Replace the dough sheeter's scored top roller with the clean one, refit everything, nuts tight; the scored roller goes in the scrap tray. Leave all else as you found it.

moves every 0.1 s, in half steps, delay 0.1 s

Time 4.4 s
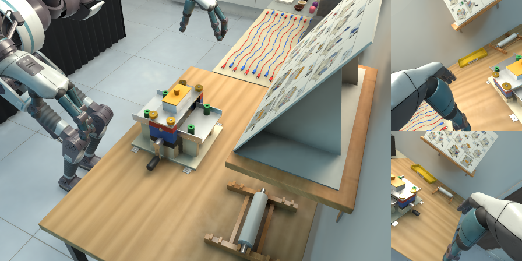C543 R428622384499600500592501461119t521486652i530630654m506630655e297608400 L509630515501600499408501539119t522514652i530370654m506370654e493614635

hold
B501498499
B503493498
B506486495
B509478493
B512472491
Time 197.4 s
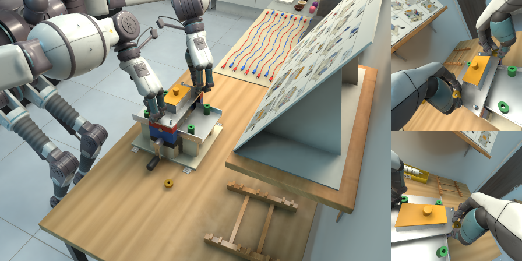C543 R471660437501600501542501409016t522541652i534577654m508578653e381591373 L506657472501600501462500592015t521458652i534422655m507422653e492624608

R500500500497558502500t500500499i500501500m500501500e547458545 L496500498499548503500i500498500m501499500
R497498499497510502500m500501500e510468522 L495500499499506503500t501499499
R496498500498456501500t501500500i499501500m500501500 L495500499501460502500i500498499m500499499
R496498498500416500500t501498500i500504500m500504500 L495498499502430499500t501501499i500497499m500497499
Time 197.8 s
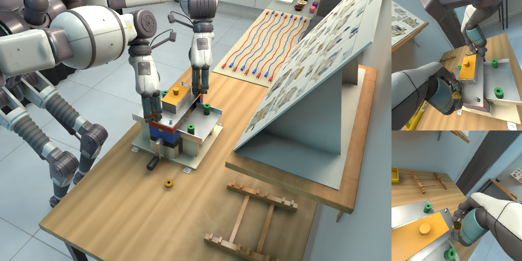C543 R471660437500600500515500401020t521539652i535579655m508580653e391585382 L506658472500600500485500599020t522461653i535420655m508421654e492627608

R495496496500400500500t500497500 L495498499502414499500i500498500m500497500
R495498496500398500500t500498500m500503500 L496498498502408499500
R499500498500404500500i500499500m500499500e400542440 L499502498502402499500
R500500500502410499500t500497501i500499500m501499501 L502500499501398497500m499501499
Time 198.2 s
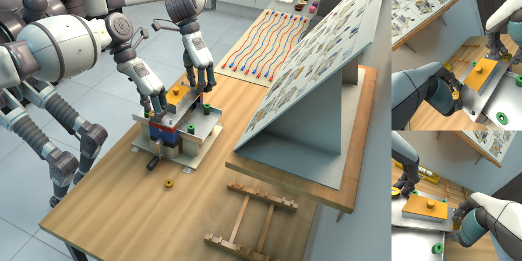C543 R470659437499600499573500432026t522537652i535583654m508584653e376590371 L505657472499600501432499574024t523462652i535418655m508416654e493623606

R499498498502414499500t500499501i499498500m501500501e413540458 L502498499501394497500t499502502i499503500m501498501
R498500497503412498500t500502501i499495500m501498501 L499500498502392496500t499500501i499506500
R500500496502418496500m501496500e434538474 L501500497502400496500t499499501i499501500
R501502495502450496500t500504500i499500500 L501500497504440495500t500496499i499504499m500502499e508480430
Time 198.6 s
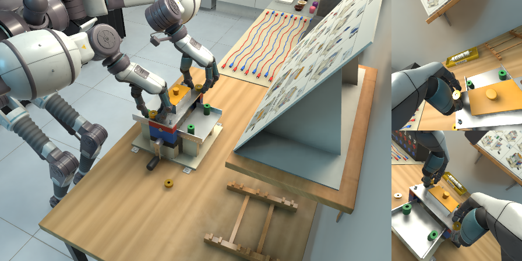C543 R470659437499600499599501486024t522537653i534579655m509582654e360598363 L505657471499600499401499511025t522462653i534419655m509414655e496619591

R500500500502492499500m500495500e489516493 L502500503503488498500t501482494i498510496m500510496e498478485
R499500505503540501500t500509498i499493498m500497499e523516500 L501498506502546499500t504467486i498518493m499518493
R500500504502572499500t502525491i498483495m499490495 L501500506500586500500t505460480i497523491m499520492
R501500506500586500500t504531487i498480493m499486493 L501498506498604501500e481522603
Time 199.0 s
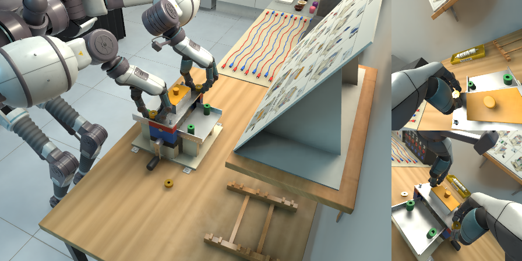C543 R470660436500600500599500489020t521539653i533580655m509579654e357602361 L505658471499600500400499506016t523457652i534422654m509418653e497616586

R501498506500586500500t506533486i497480493m499485493 L501498506498604501500t504460480i496522492m499519492
R502498503498588501500t507535485i497478493m499483493e589460541 L502498503497600502500
R502498503498592501500t507534486m499484493 L503498501497594502500t504462481
R502498503498596501500t504521493i498487496m499490496e599448563 L503498501497590502500t503475490i498513496m501511496e490524538
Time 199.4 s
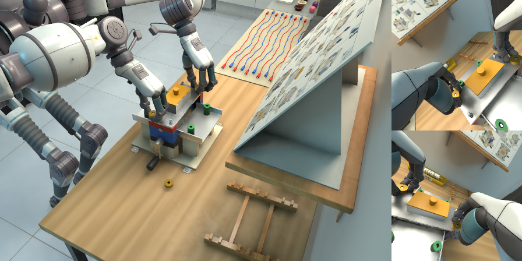C543 R470660437501600501576500435016t520541652i534578655m509577653e372597367 L505658472500600502429499570014t522456651i534423654m507420653e493621604

R502500503499600503500t500504499i499499499m500499499e598452568 L502498499497588502500t501495499i500502500m501502500
R502500503499596503500t500500499i499501500m500501500e584438574 L502498499497580502500t501500500i500499500m500499500
R501500502498560504500i499501500m500501500e551452551 L501498497498548504500i500499500
R498500501497514502500t501500500i499501500 L499498498499510503500t501499499i500499499m500499499
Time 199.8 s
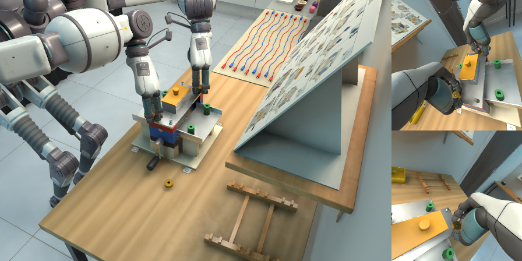C543 R471660437501600501513501401020t518539652i535579655m509580654e390588379 L506658472501600500486500599018t522459652i534422654m508419653e492625608

R497498499498460501500t501500500i500501499m500500499 L496498498500466500500t500499499i500498500m500499500
R496498498500420500500t501498500i500503499m500502499 L496498498502432499500i500498500m500498500
R496498498500400500500 L496498498502414499500t500499499
R496498498500398500500i500502500 L496498498501410497500i500500499m500499500
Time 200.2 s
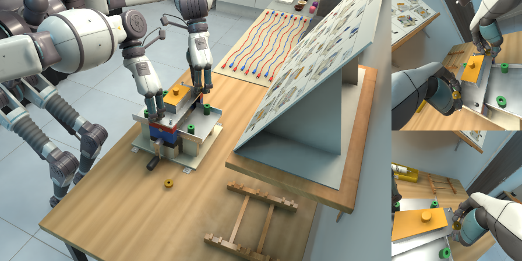C543 R471659437500600500544500410023t519538652i534582654m509581653e386586377 L506657472499600501460499592021t522460652i534420654m507417653e492624608

R498500497500404500500t501498501i500500501m500500501e400542440 L501500497501406497500i500501500m500501500
R501500497502410499500t501498501 L502500499501400497500
R499500498502414499500t502500501i499499500m500500501e413540458 L502500499501394497500t499505502i499497501m502497501
R499500498502412499500t501504501i499496500m500497501 L499500498502392496500t500497500i499502499m501501500
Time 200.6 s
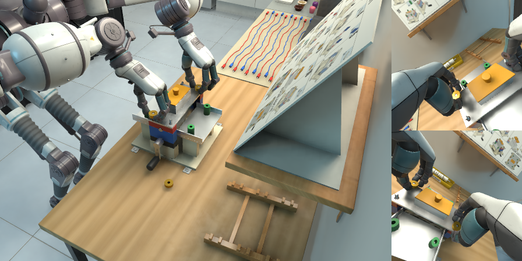C543 R470659437499600499590500456026t520536653i534583655m509582654e368594366 L505657472499600499412499547021t522460651i534419654m508417653e494620601

R500500496503416498500t501504500i500494500m500496500e431536473 L501500497503398498500t502480494i498511497m500509497
R502500496503448498500i500495500m501500500 L501500497503436498500t504463484i497520493m499518493e509480428
R500500500503488498500t501509497i499497498m500496498e488512495 L501500502503484498500t506461481i497522492m499518493
R500500504502536499500t501520494i498492497m500492497e522518501 L500498504502542499500t506461481i497522492m500519492e491490540
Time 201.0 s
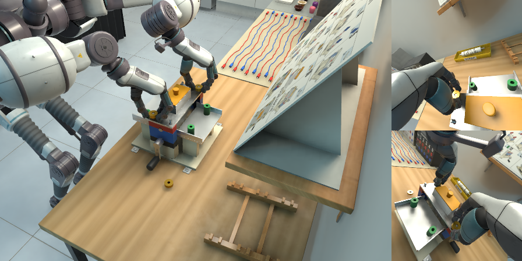C543 R470660436500600499600500499021t522538654i534579655m509580655e356600361 L505658471499600499400499495016t521457651i533421654m508419652e497616583

R500500504502570499500t502521493i499491497m499491496 L501500506500582500500t505465484i497520493m500517493
R502500503500584500500t503526490i498487496m499488495 L502500503500604500500t506462481i497522492m500519492e482520605
R502498503500586500500t505531487i498484495m499485494 L502500503498606501500
R504498502498588501500t506534485i497483494m500484493 L501500502497600502500t506461481e481526578
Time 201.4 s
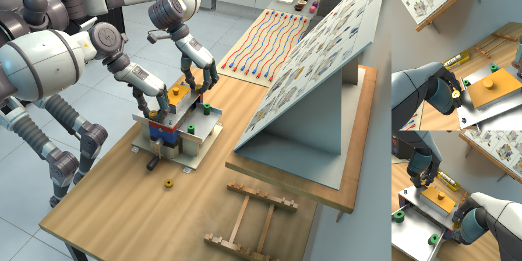C543 R470660437500600501590500456016t520542652i534578654m508579653e363601363 L505658472500600502412499548015t521456651i535422653m508419652e495617596

R503498501498592501500e600462553 L501500502497594502500t507461481i495520493
R503498501498596501500t504522492i498489496m500490496e598448561 L500500500497590502500t506474490i496513496m500512496
R503500501498600501500t501505498i499498499m499498499e596452565 L502500499497588502500t503494498i500503499m500503499
R503500501499598503500t501500500i500501500m499500500e586442573 L501500497498582504500t501500500i501500500m500500499
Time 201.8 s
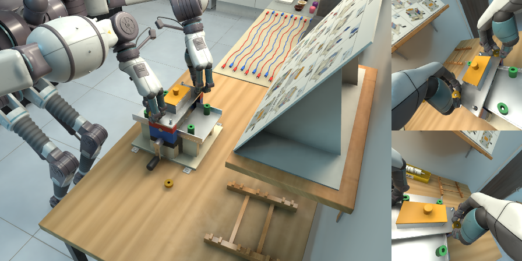C543 R471660437501600501545500411015t519542652i535577654m509578653e381594372 L506658472501600501459499591015t518457651i534423654m508420653e492621608

R502498499498566504500t501500500i500501500m500501500e554450554 L500500496499554503500t501500500i501499500m500500499
R499498498497520502500t501500500i500501500m500501500 L498498497498516501500t501500500i500499500m500499500
R496498498498464501500t501500500i500501500m500501500 L496500498500470500500i500498500
R496498498500422500500t500498500i500503500m500502500 L495500499502434499500t501498499m500498501e499490505
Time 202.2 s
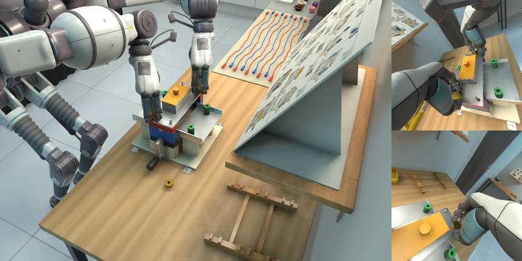C543 R471660437500600500510500401019t519540652i535579654m508580654e392585381 L506658472500600500489500599020t519461652i535422654m508419652e492625608

R496498498500404500500m500502500 L496500498502416499500m500499500
R496498498500402500500t499499499i500501500 L498498497501410497500i500501500m500499500
R499498498499404498500t500500499 L501498497501408497500t502498499i500501500
R499500498501410497500t500498500i499499500m500499500e405540449 L502500499501402497500
